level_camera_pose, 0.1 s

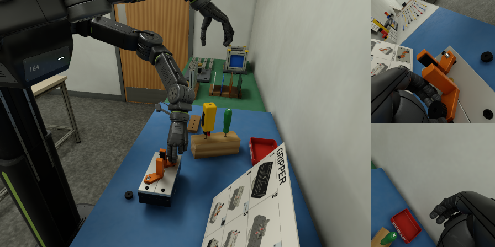R 97 129 727, 1 100 -1, 99 -1 13, 58, tips 12 4 105, 18 74 106, 3 75 106, -11 75 102, -23 77 91. L -27 460 556, 0 100 0, 8 0 100, 21, tips 13 -24 104, 20 -57 105, 5 -58 105, -9 -35 48, -18 -34 43. Base. Camera 570, 1 51 86, 100 -3 0
R524532432501600499599499513058t500500500i500500500m500500500r500500500l500500500 L493615389500600500508500600021t500500500i500500500m500500500r500500500l500500500 B500500500

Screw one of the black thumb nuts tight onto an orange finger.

R524532432501600499599499513059l500499500 L493615389500600501492499600007t500498500i500501500m500501500r500501500
